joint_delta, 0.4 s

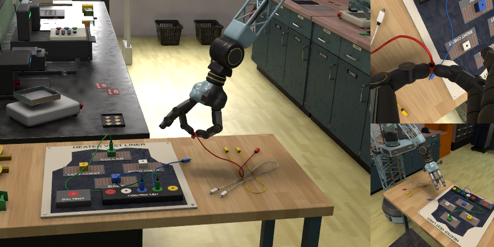R joints 38 42 35 108 -42 20 52, 781 -105 999, 36 7 -93, 83 -49 28, 5, tips 0 -16 157, 30 95 176, 0 12 160, -30 95 176. Torso joints 591. Base. Camera 1180 1562 1701, -20 -91 -36, -98 20 4

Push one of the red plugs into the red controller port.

R506606565390587432514495t500513493i500500500m500479486r500500500 B500500500
